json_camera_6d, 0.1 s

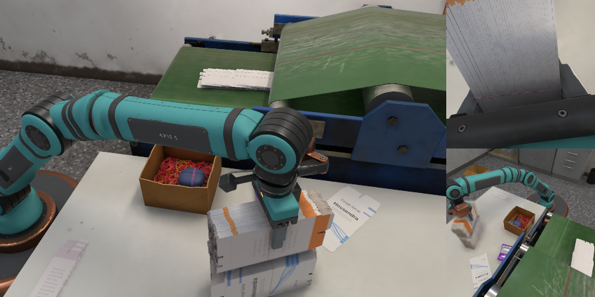R 92 155 738, 1 75 66, -27 -64 72, 65. Camera 732, -1 -75 -66
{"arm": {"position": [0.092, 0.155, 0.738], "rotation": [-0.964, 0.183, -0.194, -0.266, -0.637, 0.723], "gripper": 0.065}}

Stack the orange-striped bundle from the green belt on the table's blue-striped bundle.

{"arm": {"position": [0.088, 0.169, 0.749], "rotation": [-0.966, 0.175, -0.189, -0.258, -0.634, 0.729], "gripper": 0.057}}
